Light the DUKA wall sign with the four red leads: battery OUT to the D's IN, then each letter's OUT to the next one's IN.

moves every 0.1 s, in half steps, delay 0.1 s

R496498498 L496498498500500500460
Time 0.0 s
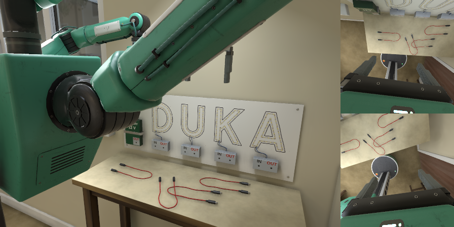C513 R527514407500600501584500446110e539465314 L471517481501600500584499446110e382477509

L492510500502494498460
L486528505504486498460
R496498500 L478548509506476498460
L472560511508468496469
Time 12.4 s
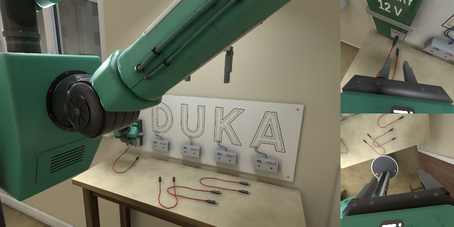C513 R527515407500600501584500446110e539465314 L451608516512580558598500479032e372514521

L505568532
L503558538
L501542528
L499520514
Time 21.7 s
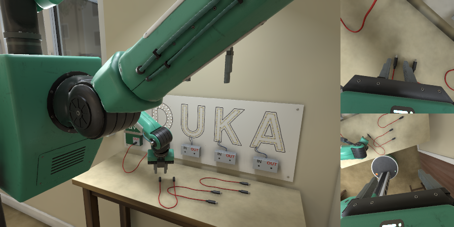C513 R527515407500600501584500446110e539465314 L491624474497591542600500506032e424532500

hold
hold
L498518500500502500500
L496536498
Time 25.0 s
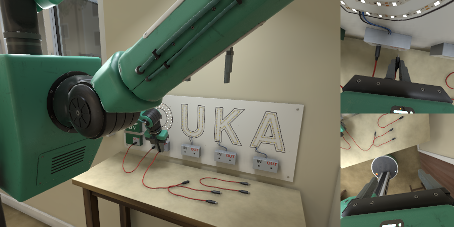C513 R527515407500600501584500446110e539465314 L490612510519591538590499456011e400518514

hold
L496498508
L497496514500500502500
L499496514
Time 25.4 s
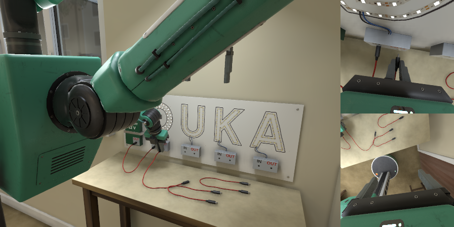C513 R527515407500600501584500446110e539465314 L490612511519591538590500456011e400518515

L500498510
L502500510
L504498512
L507498518
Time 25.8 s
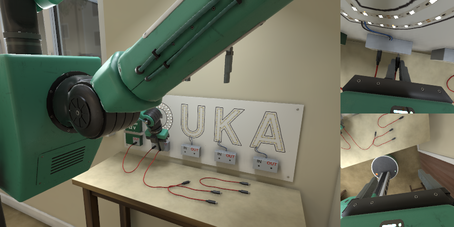C513 R527514407500600501584500446110e539465314 L490612514518591538590501456011e400518514

L509498522
L511500524
L511500524
L509498520
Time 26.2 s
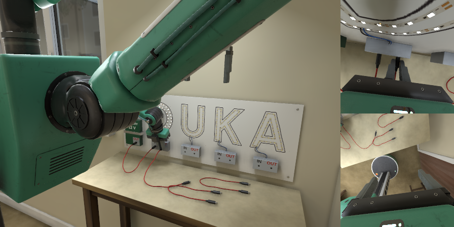C513 R527514406500600501584500446110e539465314 L491612516517591537590501456011e401519514

L507498518504500496500
L504498512
L500498504
hold
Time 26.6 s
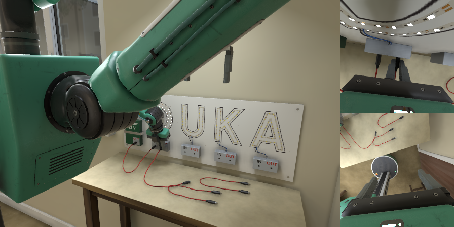C513 R527514407500600501584500446110e539465314 L491612516517591537590501456011e401519514

L500498504
hold
hold
L500498500
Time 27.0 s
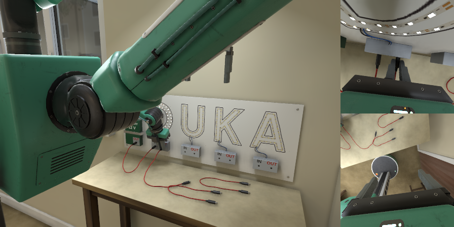C513 R527514407500600501584500446110e539465314 L491612516518591537590500456011e400519515

L498498498
hold
hold
hold
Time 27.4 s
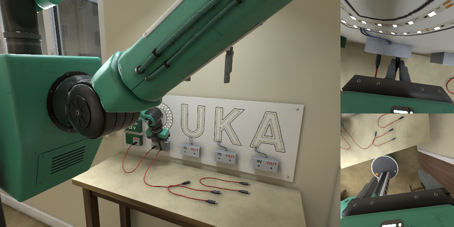C513 R527515407500600501584500446110e539465314 L491612516518591538590500456011e400519515

hold
L498498498500500500515
hold
hold
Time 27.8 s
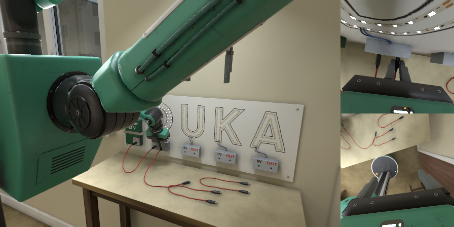C513 R527515407500600501584500446110e539465314 L491612515518591538590500456026e401519514

hold
L496496498
L491480486
L489462470500502498506
L500460448500512500500
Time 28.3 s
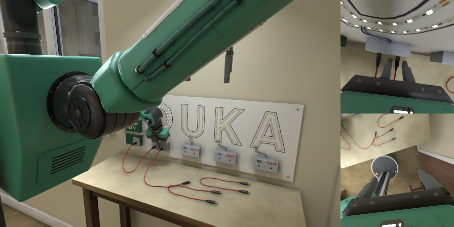C513 R527515407500600501584500446110e539465314 L491610513519591538590500456026e399516515

L519472431500520500500
L537492425500528500500e543494480
L549508426500532500500
L553514428500534500500
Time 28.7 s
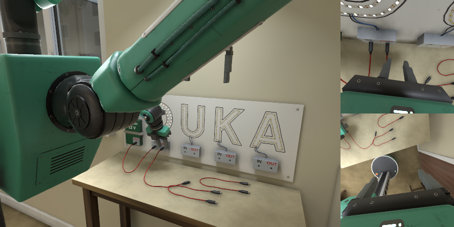C513 R527514407500600501584500446110e539465314 L495605501524591535583500444032e404514513

L551516426500534500500
L549516426500532500500
L551514426500532498500
L553516426498534498500
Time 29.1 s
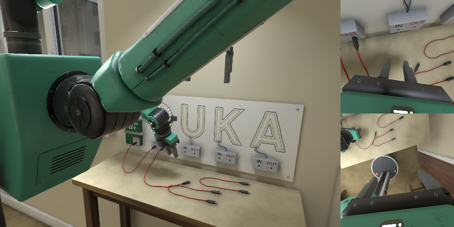C513 R527515407500600501584500446110e539465314 L507609485531591528566501425032e415517507

L551522428498534500500
L540538441500528500500
L528554455500520498500
L515552475500510498500
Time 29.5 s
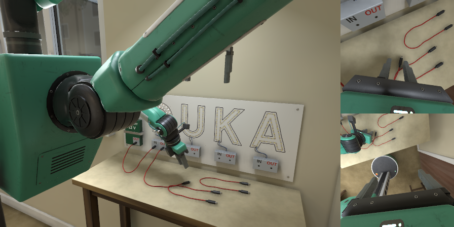C513 R527515407500600501584500446110e539465314 L518615470537591520546501411032e425523500

L502540492
L498520498
hold
hold
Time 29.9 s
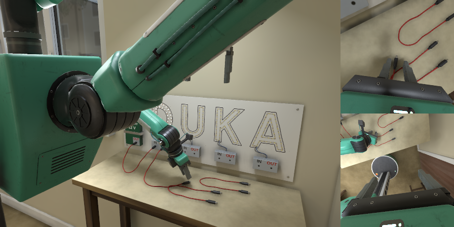C513 R527514407500600501584500446110e539465314 L521624466538591518542500409032e428529497

L496498500
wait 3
L496498500
hold
L498498500500502500500
hold
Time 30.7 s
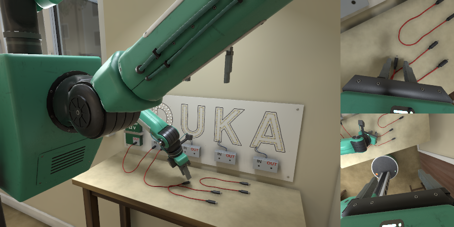C513 R527515407500600501584500446110e539465314 L521624467538591518541500409032e428529497

hold
L494516502500500500497
L494536502498500502497
L494540502
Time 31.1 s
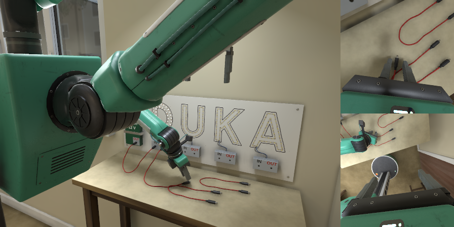C513 R527515407500600501584500446110e539465314 L520627467538591517541500409029e428530497

L496530500
L498518500
hold
hold
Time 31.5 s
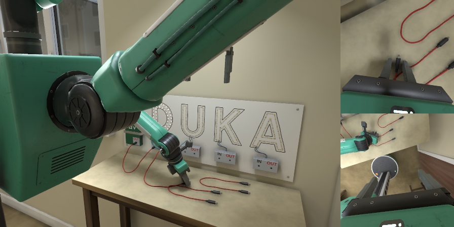C513 R527515407500600501584500446110e539465314 L520633467537591517541500409029e428535496

L496498498500500500471
hold
hold
hold
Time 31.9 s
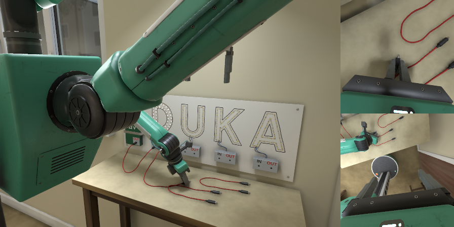C513 R527515407500600501584500446110e539465314 L520633467537591517541500409011e428535496

hold
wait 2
L498472500
L496446504500496500500
L493436514500486500500
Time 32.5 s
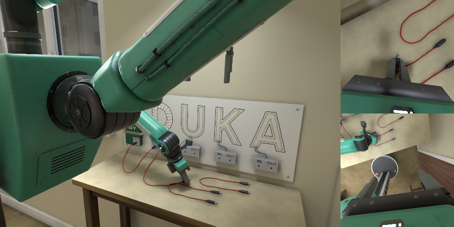C513 R527515407500600501584500446110e539465314 L520629467537591517541500409011e428534497

L489442524500476500500
L487456532502470500500
L487470536502466498500
L485480537500464498500
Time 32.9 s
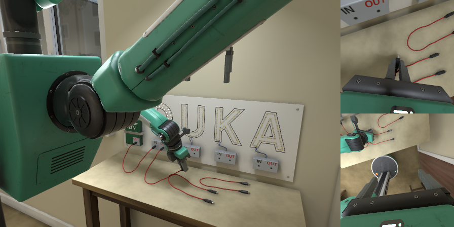C513 R527515407500600501584500446110e539465314 L518618474533591525561500420011e426526499

L485480537500464500500
L485480535502466500500
L487480532502466500500
L487482534502466500500
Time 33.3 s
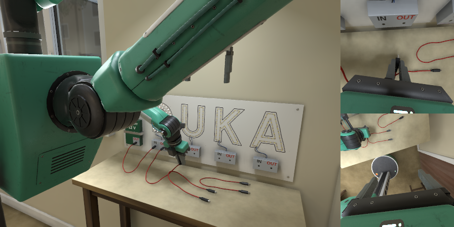C513 R527515407500600501584500446110e539465314 L515614482525591533580500440011e425524500

L491484538500470500500
L500488544500478500500
L508494546500486500500
L514500544502492500500
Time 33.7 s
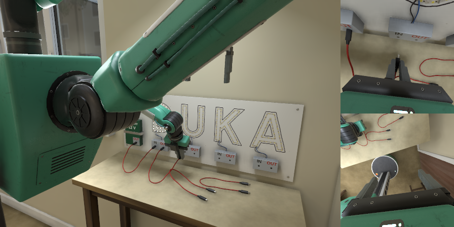C513 R527515407500600501584500446110e539465314 L515612490519591537589500454011e425524500

L513502534
L507500518500500498500
hold
hold
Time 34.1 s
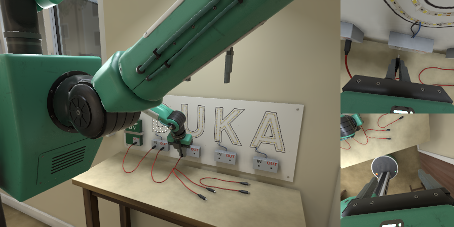C513 R527515407500600501584500446110e539465314 L518613497519591538590500456011e425525500

hold
hold
hold
hold
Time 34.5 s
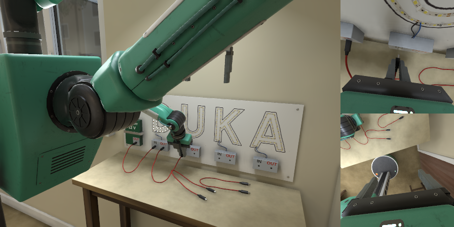C513 R527515407500600501584500446110e539465314 L518613497519591538590500456011e425525500

L498496498
hold
hold
hold
L498498510
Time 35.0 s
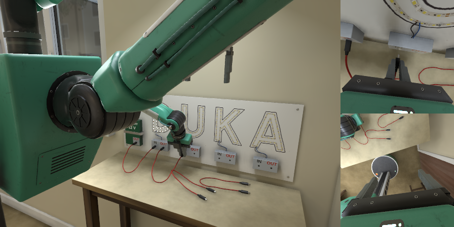C513 R527515407500600501584500446110e539465314 L518612496519591538590500456011e425525500

L499496518
L499496516
L500498512
L502498510
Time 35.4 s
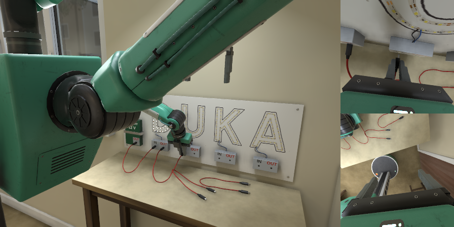C513 R527515407500600501584500446110e539465314 L518612499519591538590500456011e424525501

L504498512
L507496516
L509498520
L509498524
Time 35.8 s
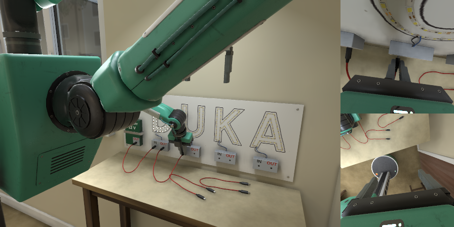C513 R527514407500600501584500446110e539465314 L519612501518591537590500456011e425526500

L509498522
L509498520
L507498518
L504500510
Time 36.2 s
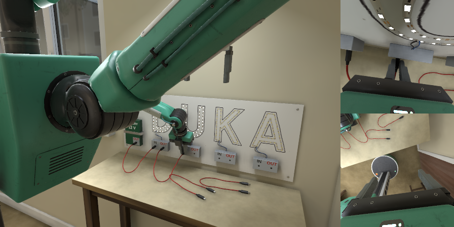C513 R527514406500600501584500446110e539465314 L519612502517592536590501456011e425526500

L500498504
L498498502
hold
hold
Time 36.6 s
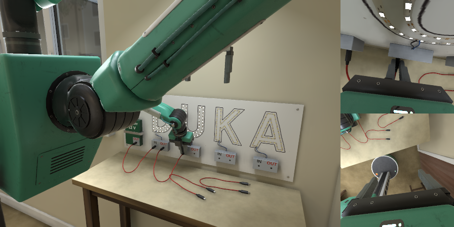C513 R527515407500600501584500446110e539465314 L519612502518591537590500456011e425526500

L498498500
L498498498
hold
hold
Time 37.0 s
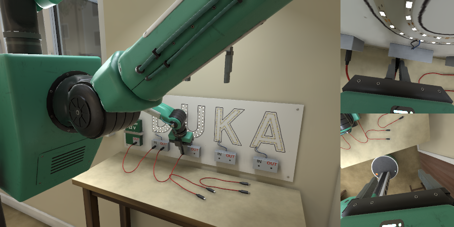C513 R527515407500600501584500446110e539465314 L519612502519591538590500456011e425526500

hold
L498498498500500500515
hold
hold
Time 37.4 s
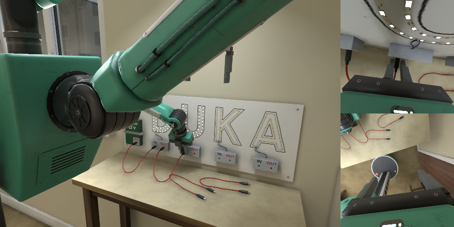C513 R527515407500600501584500446110e539465314 L520612502519591538590500456026e425526500

L496498498
L492486492
L485466479
L471444467
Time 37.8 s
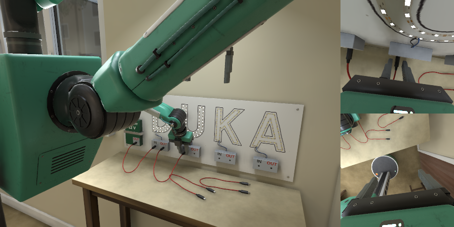C513 R527515407500600501584500446110e539465314 L519610501519591538590500456026e425525500

L453430462498500500500e473444519
L437426464496500502500
L425428469496498504500
L421430473494498502500
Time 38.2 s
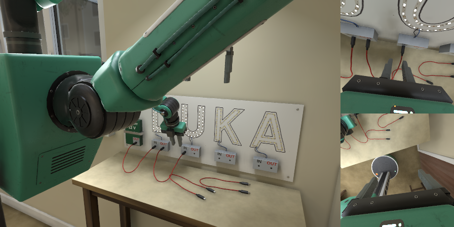C513 R527515407500600501584500446110e539465314 L506594492518592536590500456026e416510506

L421430473494498502500
L421430473494498504500
L419430473494500504500
L419430473494500504500
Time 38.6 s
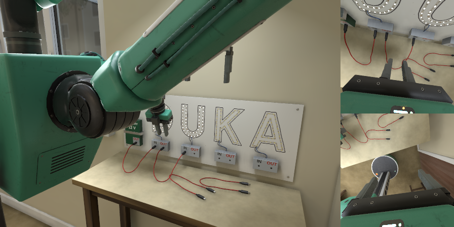C513 R527515407500600501584500446110e539465314 L490579486516593532590500456026e402500511

L419430473494498504500
L421430473
L421432473496498502500e440454504
L419432473494498504500
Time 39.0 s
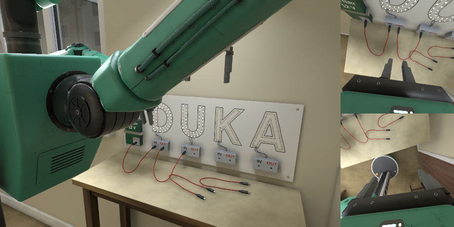C513 R527515407500600501584500446110e539465314 L475566481515594530590500457026e392492513

L419430471494498504500
L421430473494498504500
L421430473494498504500
L419432473494500504500
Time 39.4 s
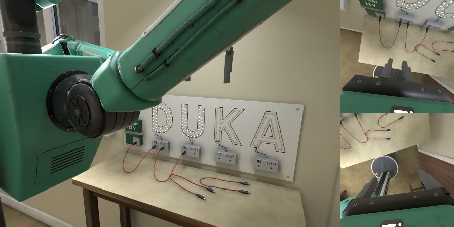C513 R527515407500600501584500446110e539465314 L459551475512596526591500458026e378483513

L419432471494500502500e428468491
L419430471494498502500e427468487
L421430473494498504500e429474487
L423434473494498504500e431478485
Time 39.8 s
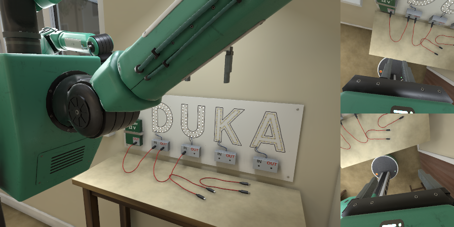C513 R527514407500600501584500446110e539465314 L442536469511597522591500459026e362476511

L423434473494498504500
L433442476
L449458482496500502500
L470474489
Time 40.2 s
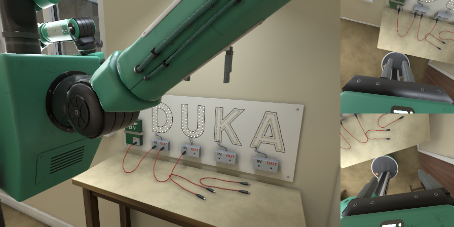C513 R527514407500600501584500446110e539465314 L427523463509598519591500459026e348472507

L488488496
hold
hold
hold
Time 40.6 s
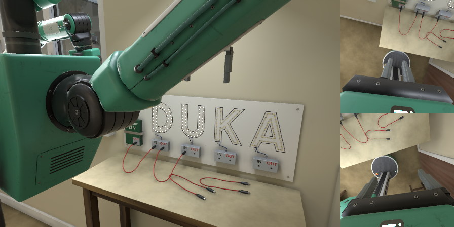C513 R527515407500600501584500446110e539465314 L425521463508598518591500459026e344472506

R498498496 L496498498
R504500496500504500500
R514504491502512500500
R526508487502518500500
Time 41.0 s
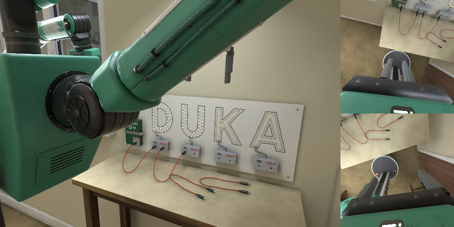C513 R528515407500600501583500444110e539466313 L424521463508598518591500459026e344472506

R537514481502524502500
R547520476504532502500
R555530474504540502500
R559540470502544504500
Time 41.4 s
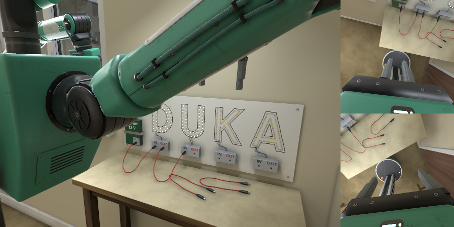C513 R538519402499600504569503428110e542473308 L425521463508598518591500459026e344472506

R561550468500548506500
R563562470500552508500
R559576472498552508500e523590481
R553588478494554508500e528600491
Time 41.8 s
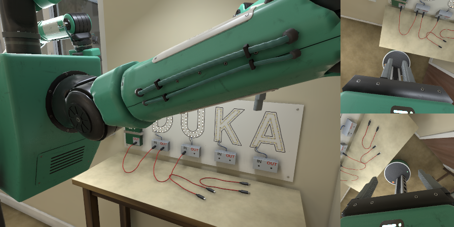C513 R552531396494600505537507407110e546489302 L425521463508598518591500459026e344472506

R544600486490554508500e528602501
R532610497488552508500e529606515
R520614509486550509500e531608529
R509616524482546507500e532614545 Le502502502
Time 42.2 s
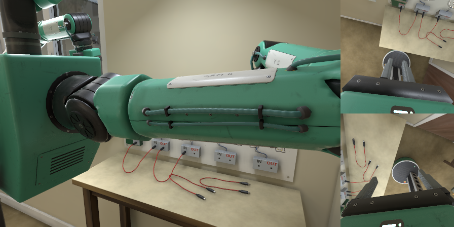C513 R562555394488599502497502400110e552512301 L425521463508598518591500459026e344472506

R495618536480542503500e530616559
R484612553480538497500e529606575
R472606559480532495500e523594583
R466592565480528489500e521578593
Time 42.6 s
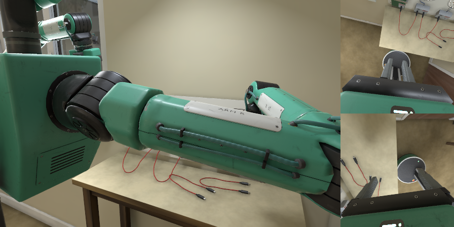C513 R560584404485598490464485408110e559540318 L425521463508598518591500459026e344472507

R461580569479524483500e518568601
R459568574483520479500e514554606
R457558574485518477500e510540606
R459546570489514472500e506528604
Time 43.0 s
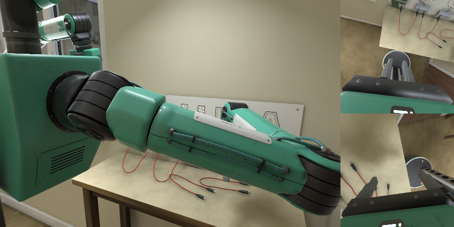C513 R551600420496597477447479418110e562552341 L425521463508598518591500459026e344472506

R462534565491512470500e502520600
R464524559495510470500e499510594
R468518555497508472500e497504586
R474512547499506474500e495500574
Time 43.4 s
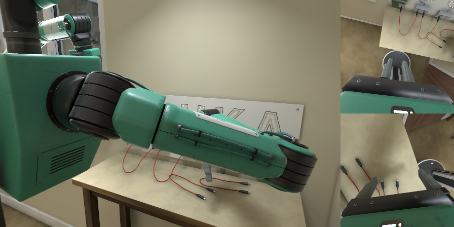C513 R545607432513595472438486423110e562554357 L425521463508598518591500459026e344472506

R479506541501504476500e494498564
R483502533503502480500e494496552
R487500522501502484500e495496538
R491500514502502490500e495496528
